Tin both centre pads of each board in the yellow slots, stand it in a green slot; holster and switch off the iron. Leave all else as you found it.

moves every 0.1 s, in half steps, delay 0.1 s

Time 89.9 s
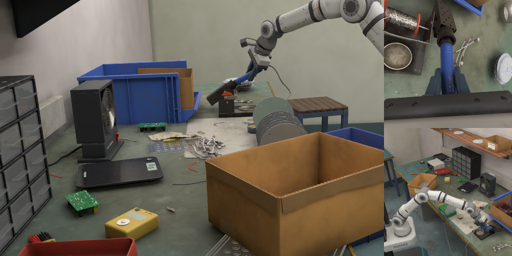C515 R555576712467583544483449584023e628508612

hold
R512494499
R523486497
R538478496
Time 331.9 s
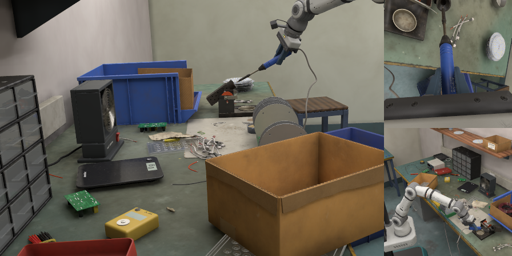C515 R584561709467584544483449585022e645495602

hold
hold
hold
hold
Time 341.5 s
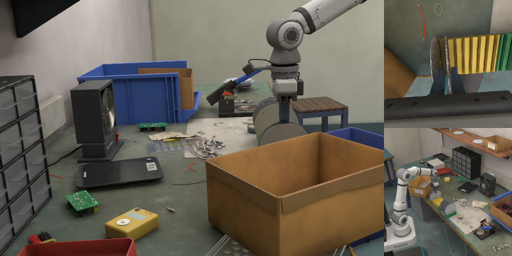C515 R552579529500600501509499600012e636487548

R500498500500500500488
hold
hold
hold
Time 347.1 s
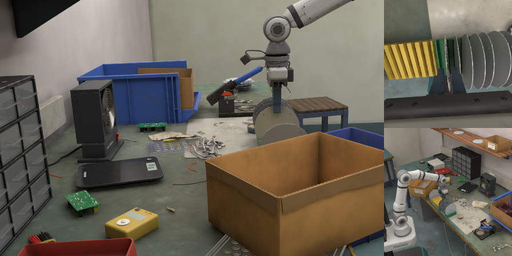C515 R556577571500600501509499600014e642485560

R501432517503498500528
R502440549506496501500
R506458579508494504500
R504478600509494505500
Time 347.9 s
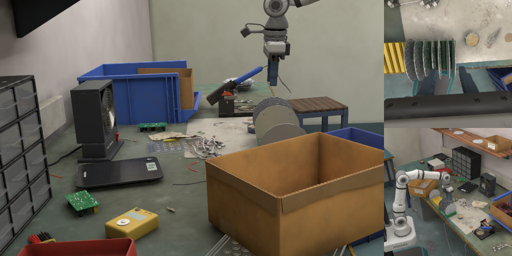C515 R558561601493599512502488599042e647484565

R504500613515492506500
R504500613513492507500
R506498612513490507500
R506498612513490507500
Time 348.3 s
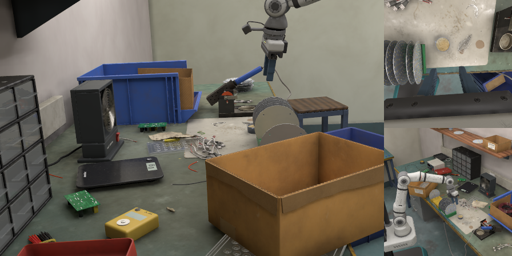C515 R559561626488597520497479598042e645485570

R504498610515492506500
R503498612515492506500
R503500612513492507500
R506498612513492507500
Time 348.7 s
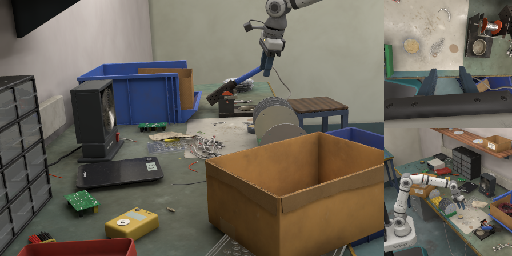C515 R560561649482594528491470595042e642487578

R506498612513492507500
R504498610513492507500
R503498612513492507500
R504496610513492507500
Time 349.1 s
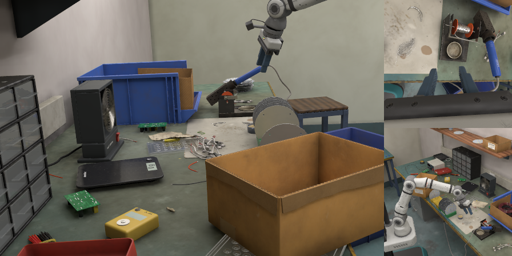C515 R561560671476591534488462592042e640490586

R506498609514492505500
R503498599512492506500
R502498584511494507500
R503496563508496504500
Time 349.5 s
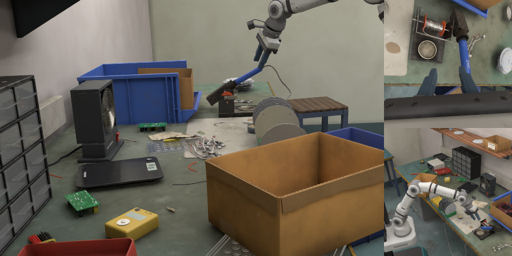C515 R562560693470586540484454587042e636496598

R502498542507498502500
R500500520
hold
hold
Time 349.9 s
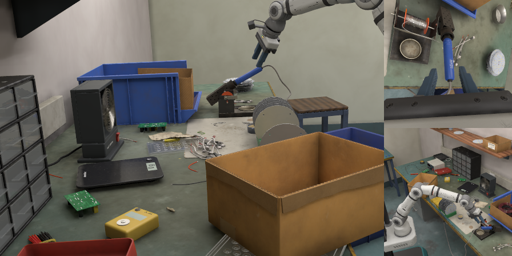C515 R562560703467584544483449585042e635499603

hold
hold
hold
hold
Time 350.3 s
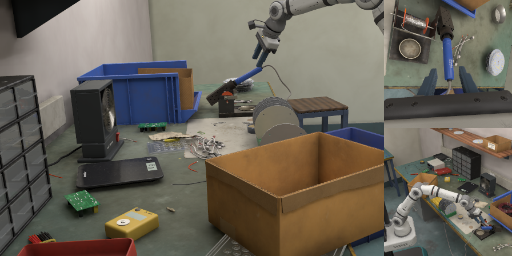C515 R562560703467584544483449584042e635499603

hold
hold
hold
hold
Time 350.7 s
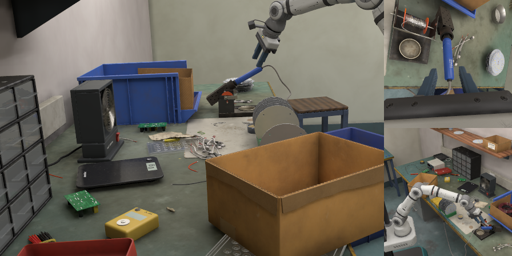C515 R562560703467584544483449584042e635499603

hold
hold
hold
hold
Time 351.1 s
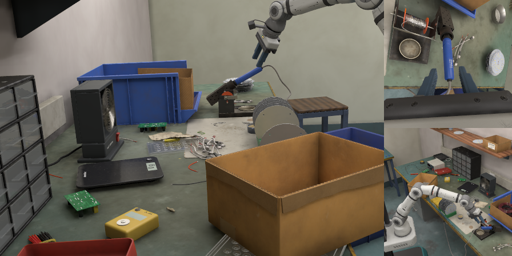C515 R562560703467584544483449584042e635499603

hold
hold
R495508504
R490520510
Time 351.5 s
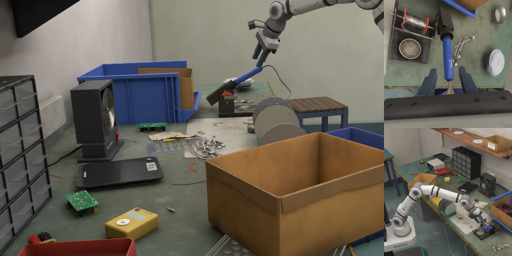C515 R562560703467584544483449584042e635499603

R483534518
R482540522
R482542522
R482542522
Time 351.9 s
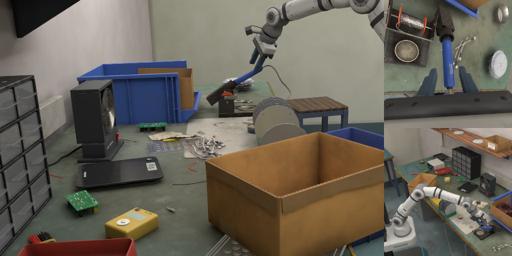C515 R559567707467584544483449585042e631504608

R485534519
R489528516
R493520511
R493516508
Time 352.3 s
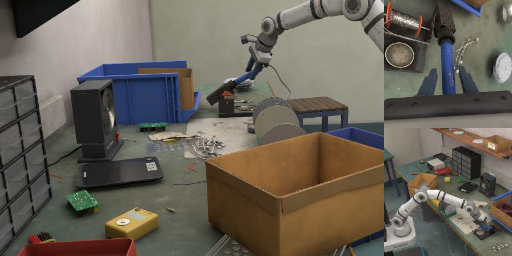C515 R556574711467584544483449585042e629507611

R496508505
hold
R502500499
R502500499500502500460
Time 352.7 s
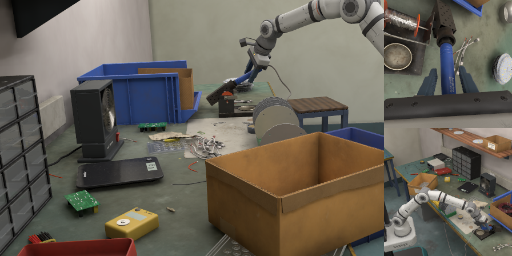C515 R555576712467584544483449584042e628509612

R500500500500502500460
R500500500500500500460
R500500500500500500462
hold
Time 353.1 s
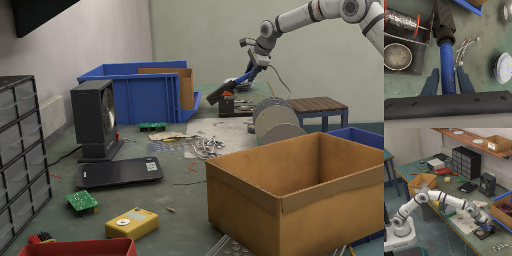C515 R555576712467584544484449585029e628509612

hold
hold
hold
hold
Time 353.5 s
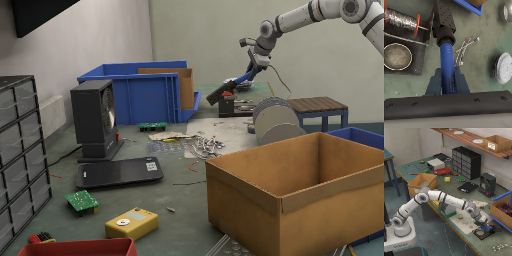C515 R555576712467583544484449585022e628509612

hold
hold
hold
hold
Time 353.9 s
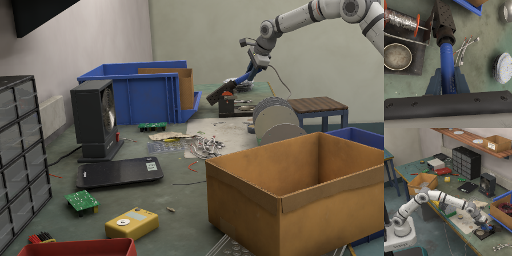C515 R555576712467583544484449585022e628509612

R512492499
R525486496
R538478493
R548472493
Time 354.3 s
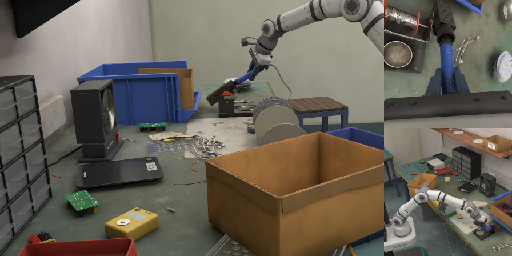C515 R558575712467583544484449585022e629507612

R562464492
R574458491
R575458490
R571462491
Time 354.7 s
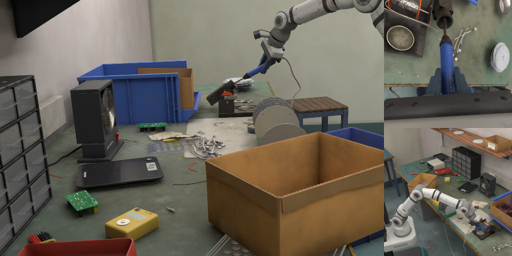C515 R570568710467583544484449584022e638500607

R554470491
R536480495
R517490499
hold
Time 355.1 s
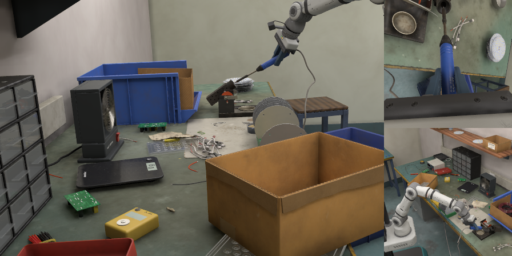C515 R582561708467583544484449585022e644495602

hold
hold
hold
hold
